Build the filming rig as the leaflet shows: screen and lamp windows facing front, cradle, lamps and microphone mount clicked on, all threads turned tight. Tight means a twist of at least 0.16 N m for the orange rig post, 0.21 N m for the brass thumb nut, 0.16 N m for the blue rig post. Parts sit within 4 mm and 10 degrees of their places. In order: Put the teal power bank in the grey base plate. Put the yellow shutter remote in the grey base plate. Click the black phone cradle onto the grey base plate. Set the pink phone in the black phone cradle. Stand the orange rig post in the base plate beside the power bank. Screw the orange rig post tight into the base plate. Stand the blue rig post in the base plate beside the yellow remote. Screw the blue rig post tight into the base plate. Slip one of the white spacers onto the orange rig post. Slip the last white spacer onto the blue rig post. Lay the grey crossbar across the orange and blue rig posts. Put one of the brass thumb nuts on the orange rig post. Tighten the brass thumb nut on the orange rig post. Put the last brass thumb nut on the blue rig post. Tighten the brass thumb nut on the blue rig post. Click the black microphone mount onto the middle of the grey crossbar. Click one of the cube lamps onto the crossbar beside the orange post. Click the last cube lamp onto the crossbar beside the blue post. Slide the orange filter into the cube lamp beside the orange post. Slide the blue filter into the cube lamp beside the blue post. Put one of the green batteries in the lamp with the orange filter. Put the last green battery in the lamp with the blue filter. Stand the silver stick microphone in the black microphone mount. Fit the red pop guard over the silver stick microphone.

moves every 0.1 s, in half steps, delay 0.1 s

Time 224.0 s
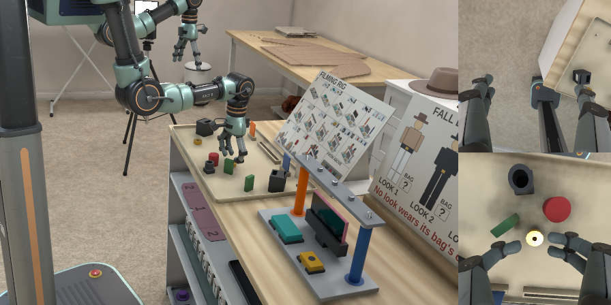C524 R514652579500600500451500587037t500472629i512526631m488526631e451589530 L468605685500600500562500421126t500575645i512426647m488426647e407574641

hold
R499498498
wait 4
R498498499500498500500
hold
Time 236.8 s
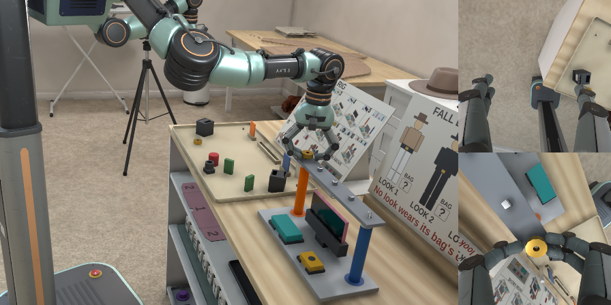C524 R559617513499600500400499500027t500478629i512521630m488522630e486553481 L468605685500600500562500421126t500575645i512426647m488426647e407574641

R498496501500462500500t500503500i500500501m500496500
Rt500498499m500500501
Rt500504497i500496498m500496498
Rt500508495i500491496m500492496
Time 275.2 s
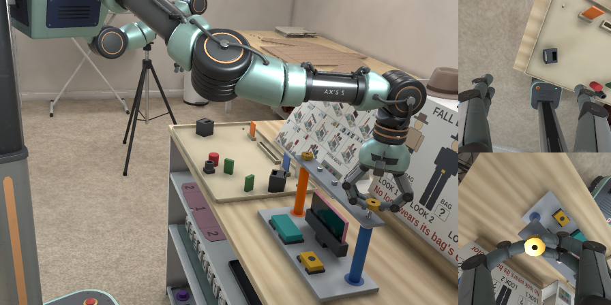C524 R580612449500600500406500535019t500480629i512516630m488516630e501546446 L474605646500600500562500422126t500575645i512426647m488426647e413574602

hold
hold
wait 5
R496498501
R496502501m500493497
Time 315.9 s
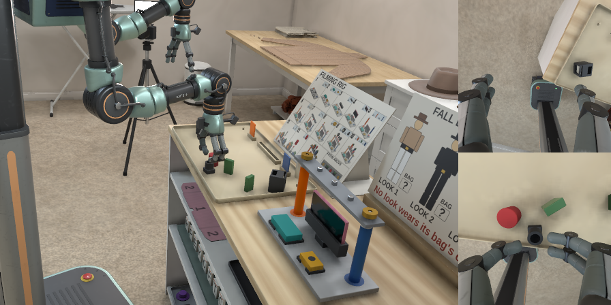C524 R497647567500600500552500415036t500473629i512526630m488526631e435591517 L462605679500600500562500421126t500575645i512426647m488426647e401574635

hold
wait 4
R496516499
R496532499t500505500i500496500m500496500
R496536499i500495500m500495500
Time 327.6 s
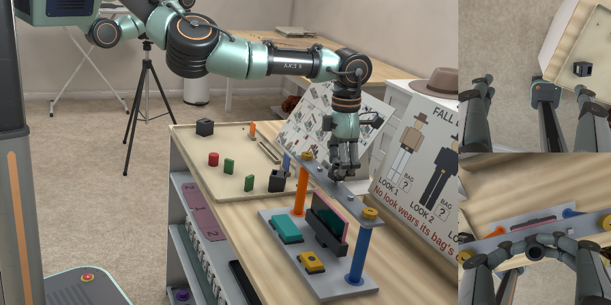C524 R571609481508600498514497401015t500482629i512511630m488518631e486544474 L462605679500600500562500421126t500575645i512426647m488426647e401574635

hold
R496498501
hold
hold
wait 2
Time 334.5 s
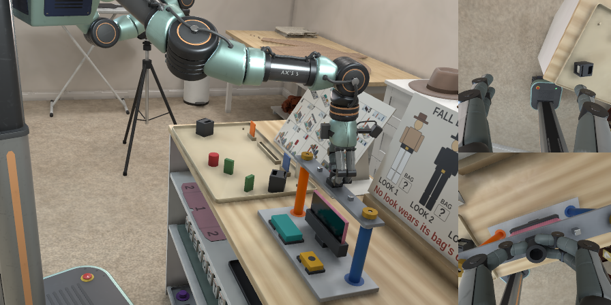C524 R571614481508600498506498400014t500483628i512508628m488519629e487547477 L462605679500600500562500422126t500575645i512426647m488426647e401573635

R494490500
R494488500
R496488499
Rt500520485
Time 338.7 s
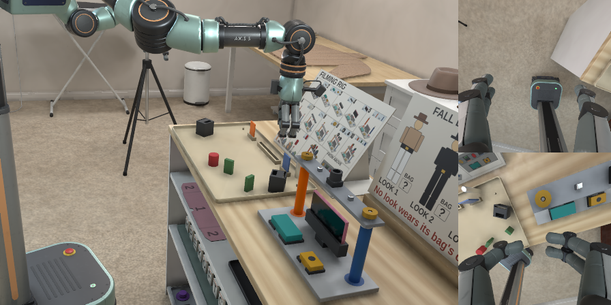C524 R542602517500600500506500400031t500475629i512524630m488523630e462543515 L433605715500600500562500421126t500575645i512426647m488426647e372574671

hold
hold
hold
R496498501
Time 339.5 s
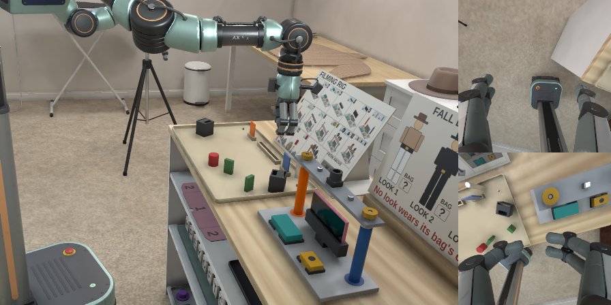C524 R540603521500600500514500401032t500475629i512524630m488524630e460545514 L433605715500600500562500421126t500575645i512426647m488426647e372574671

R462522581500456500500
R456526597500448500500t500498500i500503500m500503500
R451530609502442499500
R450532613502438499500t500497500i500503500m500503500
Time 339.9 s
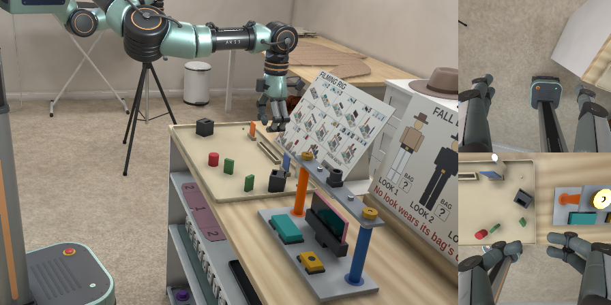C524 R531610543500600500552500414036t500473629i512526630m488526631e456552515 L433605715500600500562500421126t500575645i512426647m488426647e372574671

R448532614500438500500
R450532613500438500500t500497500i500503500m500503500
R451530611501440502500m500502500
R450530613501440502500t500497500i500503500m500503500
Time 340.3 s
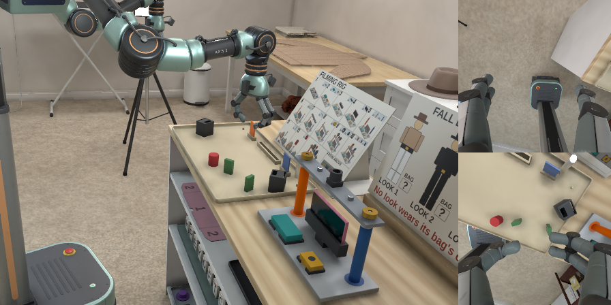C524 R522616564500600500581499442042t500470629i512529630m488529631e452566528 L433605715500600500562500421126t500575645i512426647m488426647e372574671

R449532616500438500500i500502500
R450532613502438499500t500497501i500503501m500503501
R448532614502438499500i500502501
R449532616500438500500t500498502i500503502m500503502
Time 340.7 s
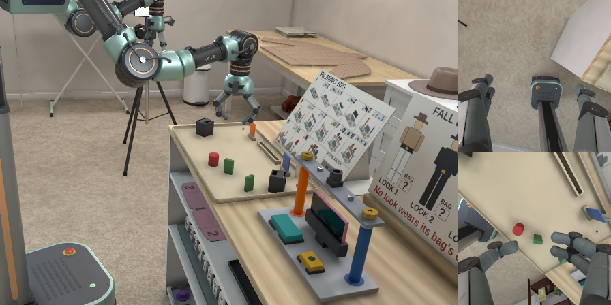C524 R512624589500600500599500485047t500467630i512532631m488532631e444577548 L433605715500600500562500421126t500575645i512426647m488426647e372574671

R449532611500438500500t500498502i500502502
R449532611500438500500t500498503i500502503m500503503
R450532613500438500500
R451532611500440500500t500498503i500502503m500502503
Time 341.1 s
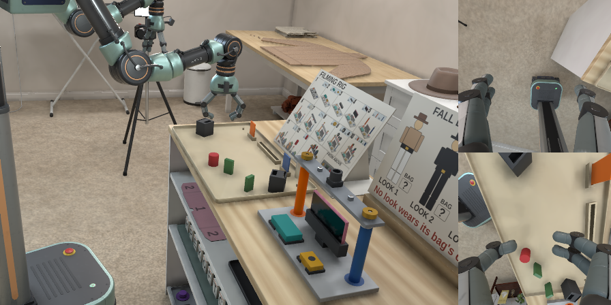C524 R501631613500600500595500530053t500465632i512535634m488535634e436582570 L433605716500600500562500421126t500575645i512426647m488426647e372574671

R452530606502442499500
R457528595502448499500t500498502i500502502m500501502
R467526575502458499500t500499501
R477522552499470498500 L498498499
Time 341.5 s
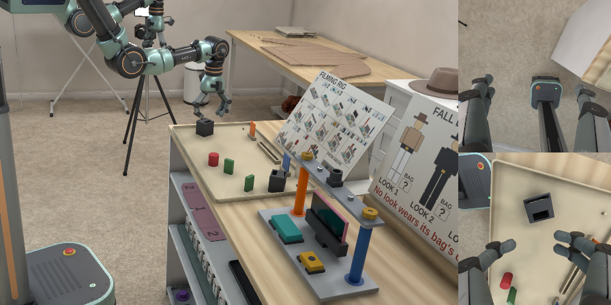C524 R491639637499600500573500568057t500463635i512537636m488537637e430579586 L433605716500600500562500421126t500575645i512426647m488426647e372574671

R484518531499480498500
R490510517502490499500
R495504505
hold
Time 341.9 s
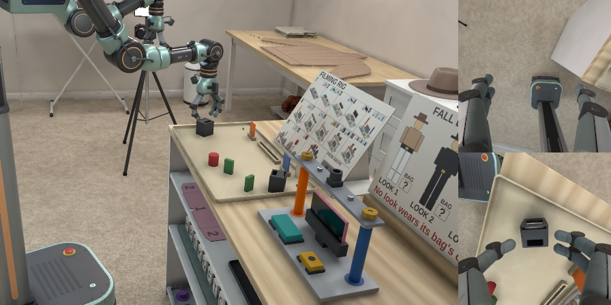C524 R489642642500600500566500575057t500463636i512537637m488537637e429578589 L433605716500600500562500421126t500575645i512426647m488426647e372574671

R499498496500500500500
R498498499
hold
hold
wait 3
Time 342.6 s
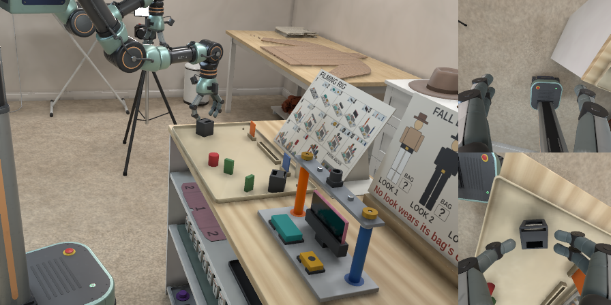C524 R489642642500600500566500575057t500463636i512537637m488537637e429578589 L433605716500600500562500421126t500575645i512426647m488426647e372574671

hold
R501500498
hold
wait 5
R495514497
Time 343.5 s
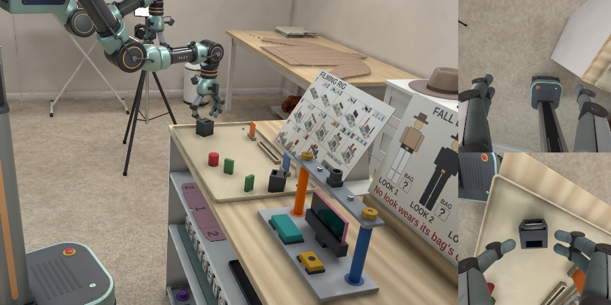C524 R490642642500600500566500575057t500463636i512537637m488537637e430578589 L433605716500600500562500421126t500575645i512426647m488426647e372574671

R495530495t500502498i500495494m500495494
R495536495t500506494i500494494
R498530499t500505494i500495495m500495495
R499516498i500495498m500500499
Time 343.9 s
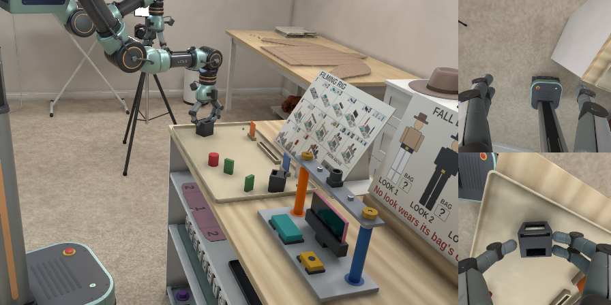C524 R489649641500600500566500575047t500467631i512532631m488532631e430578589 L433605716500600500562500421126t500575645i512426647m488426647e372574671

R499504498m500501501
Rt500496505i500499500m500500499
R498498499t500507502i500494498m500492497
Rt500518497i500487495m500484494
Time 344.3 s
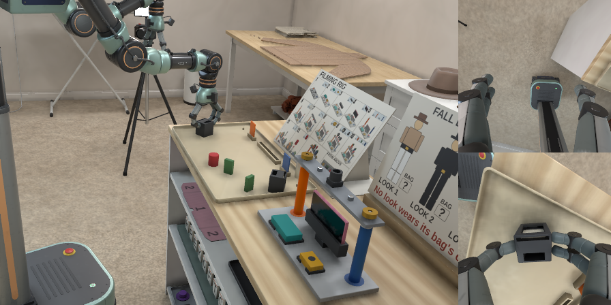C524 R489650641500600500566500575046t500466633i512529630m488531630e430578589 L433605716500600500562500421126t500575645i512426647m488426647e372574671

Rt500526487i500480491m500480491
R498494499m500482493
R500480492499498498500t500523486i500480492m500481493
R505462482499494498500
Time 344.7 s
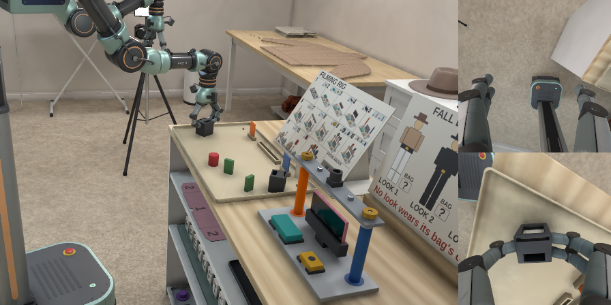C524 R489648641500600500566500575041t500470632i512528629m488528629e429578588 L433605716500600500562500421126t500575645i512426647m488426647e372574671

R515456455500486500500
R525456425500480500500
R531456402500474500500
R536452397500470500500
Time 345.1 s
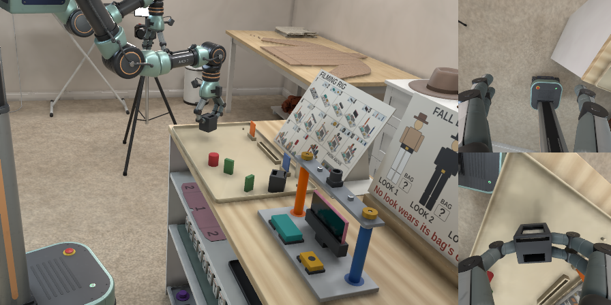C524 R494639627501600500555500584041t500469631i512527629m488528629e430582578 L433605716500600500562500421126t500575645i512426647m488426647e372574671

R537450392500470500500
R536452395501470502500
R537450391499470502500
R535450393498470501500
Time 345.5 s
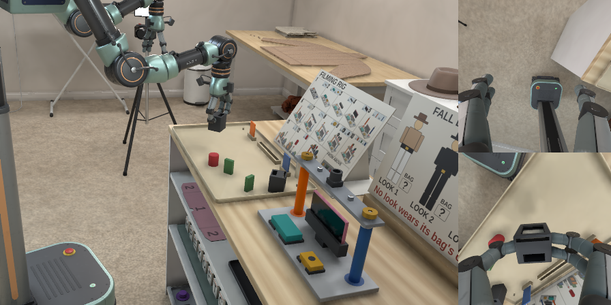C524 R502629604500600500534500594041t500469631i512527629m488528629e438582558 L433605716500600500562500421126t500575645i512426647m488426647e372574671

R535450393500470500500
R536450395500470500500
R537450392500470500500
R534452395500470500500
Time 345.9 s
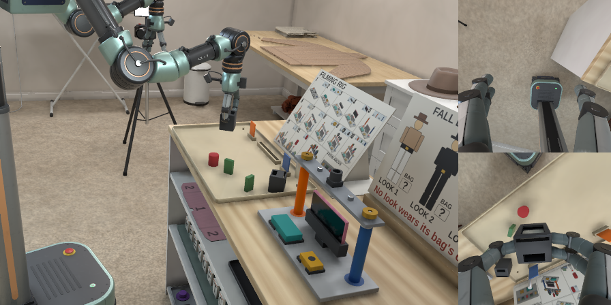C524 R511619580500600500512500599041t500469631i512527629m488528629e446573535 L433605715500600500562500421126t500575645i512426647m488426647e372574671

R534450395500470500500
R535448393498470501500
R535448391498470501500
R533448394500470500500
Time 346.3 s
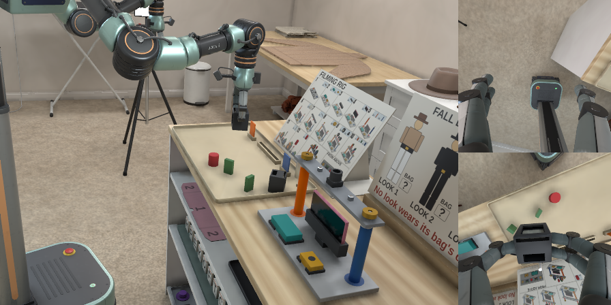C524 R519609558500600500489500599041t500469631i512527629m488528629e452556514 L433605715500600500562500421126t500575645i512426647m488426647e372574671

R532452398500472500500
R531454407500474500500
R522464430500480500500
R512474453500486500500
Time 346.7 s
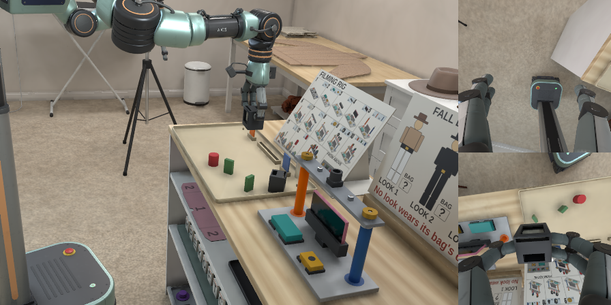C524 R526600538500600500471500596041t500469631i512527629m488528629e454539503 L433605715500600500562500421126t500575645i512426647m488426647e372574671

R504486476
R498494492498498499500
hold
hold
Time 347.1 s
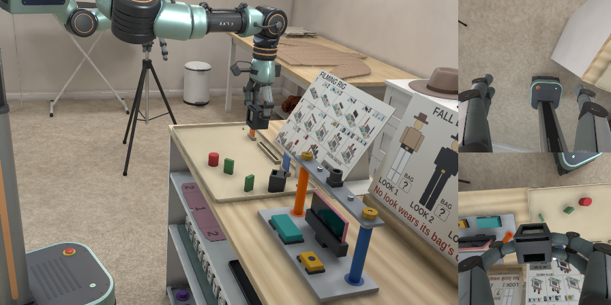C524 R527599535500600499468501595041t500469631i512527629m488528629e454537502 L433605715500600500562500421126t500575645i512426647m488426647e372574671

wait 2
R494496502
R494496502502500499500
hold
R494496500
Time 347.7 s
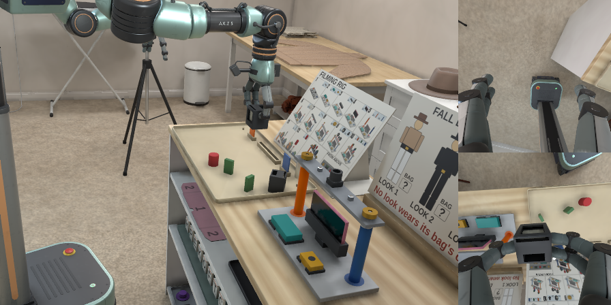C524 R527598536500600500468500595041t500469631i512527629m488528629e454536502 L433605715500600500562500421126t500575645i512426647m488426647e372574671

hold
hold
B500497500
B501487500
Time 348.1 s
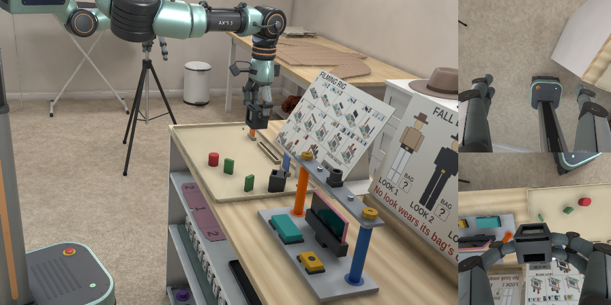C524 R527598535500600500468500595041t500469631i512527629m488528629e454536501 L433605715500600500562500421126t500575645i512426647m488426647e372574671

B503473500
B505460500
B506449500
B507441500
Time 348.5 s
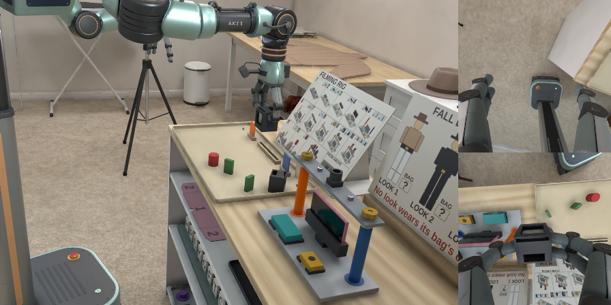C524 R537598525500600500468500595041t500469631i512527629m488528629e465536490 L443605705501600500562499421126t500575645i512426647m488426647e383573660

B507439500
B507439500
B506443500
B505452499
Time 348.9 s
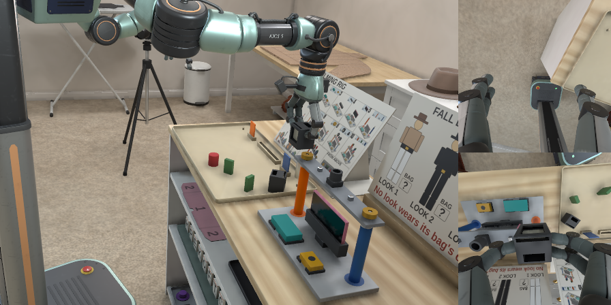C524 R557599505500600500468499595041t500469631i512527629m488528629e484536471 L463605685500600500562500421126t500575645i512426647m488426647e402574641

B504461499
B503472500
B501486500
hold
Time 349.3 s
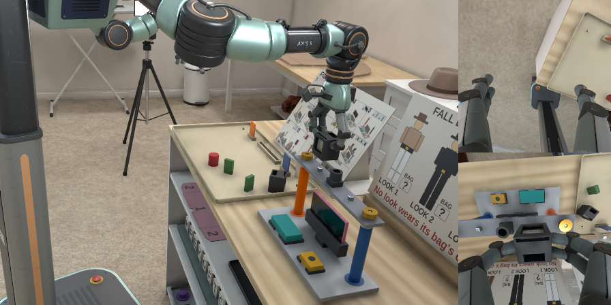C524 R566599495500600501468499595041t500469631i512527629m488528629e492536462 L472605675500600500562500421126t500575645i512426647m488426647e410574632

hold
hold
hold
hold
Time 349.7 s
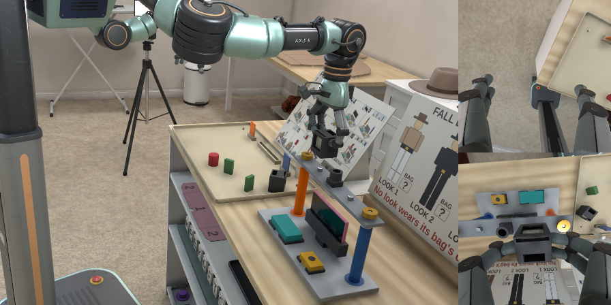C524 R564598497500600500468500595041t500469631i512527629m488528629e492536462 L470605677501600500562500421126t500575645i512426647m488426647e410574632

hold
hold
hold
hold
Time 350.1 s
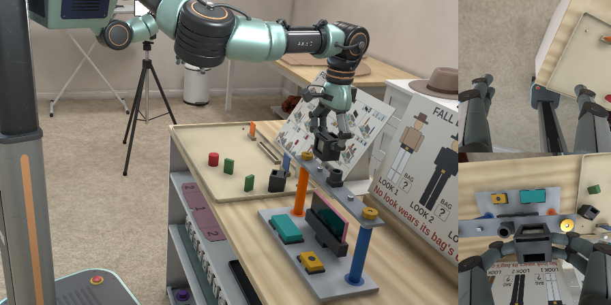C524 R565599496500600500468500595041t500469631i512527629m488528629e492536462 L472605676500600500562500421126t500575645i512426647m488426647e410574632

R493504504
R493516504
R493520504 L499498498
R493516504
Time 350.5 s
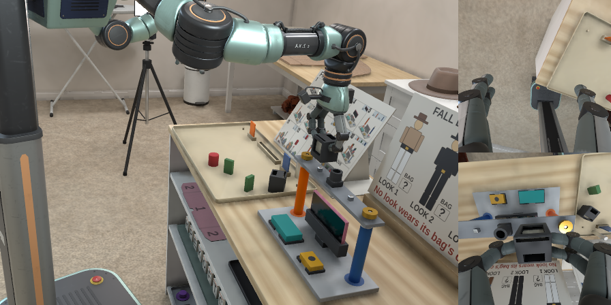C524 R564602497500600500468500595041t500469631i512527629m488528629e492538463 L471605676500600500562500421126t500575645i512426647m488426647e410574632

R493514504
R493512504
hold
hold
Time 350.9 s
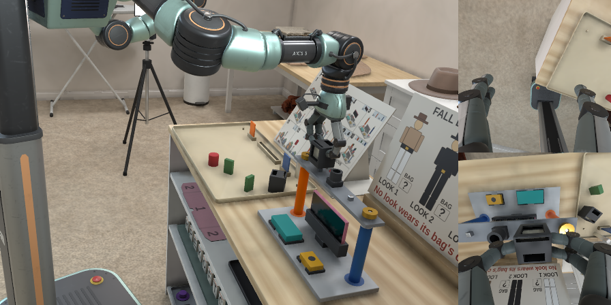C524 R563605498500600500468500595041t500469631i512527629m488528629e491541464 L471605676500600500562500421126t500575645i512426647m488426647e410574632

R496496499
hold
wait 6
R498496499
hold
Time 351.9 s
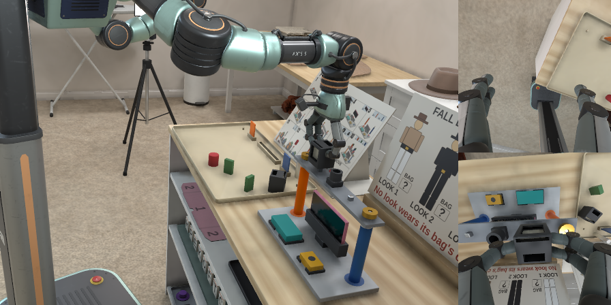C524 R563605498500600500468500595041t500469631i512527629m488528629e491541464 L471605676500600500562500421126t500575645i512426647m488426647e411574632

hold
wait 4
R496498499
R495500497498502501500
R495502497
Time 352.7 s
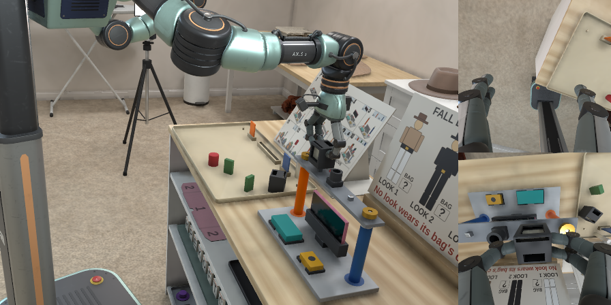C524 R564605497500600500468500595041t500469631i512527629m488528629e491541464 L471605676500600500562500421126t500575645i512426647m488426647e411574632

R496502499500502500500
R496502501
R496504501
R496508499
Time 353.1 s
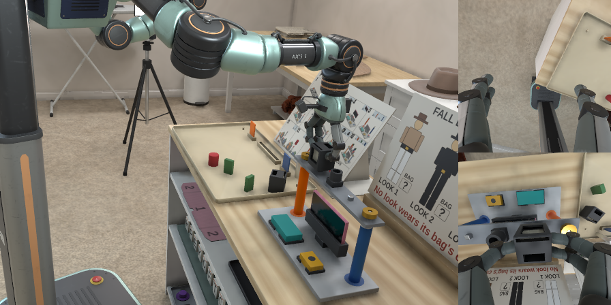C524 R564606497500600500469500595041t500469631i512527629m488528629e491542465 L471605676500600500562500421126t500575645i512426647m488426647e411574632

R496508499
R496508499
R496508499
R496504501
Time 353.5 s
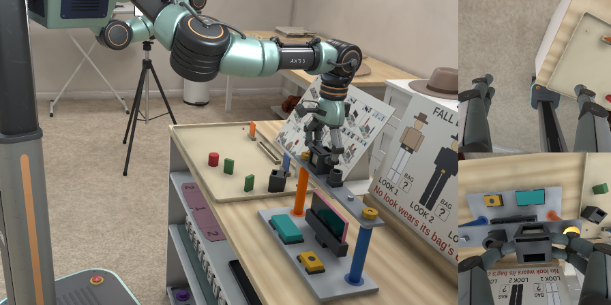C524 R563609497500600500469500595041t500469631i512527629m488528629e491544465 L471605676500600500562500421126t500575645i512426647m488426647e411574632

R496502501t500522489
hold
hold
R496510499
R496518499
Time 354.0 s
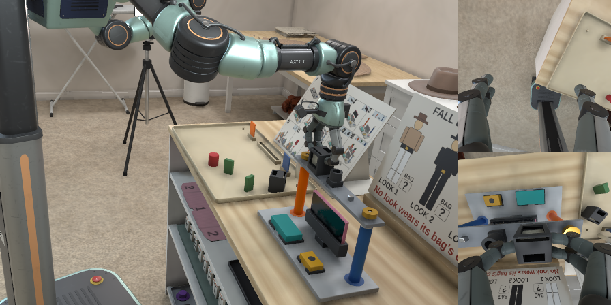C524 R563609497500600500469500595041t500469631i512527629m488528629e491544466 L471605676500600500562500421126t500575645i512426647m488426647e411573632

R496524499
R498530499
R498534499
R497536497i500483495m500483495
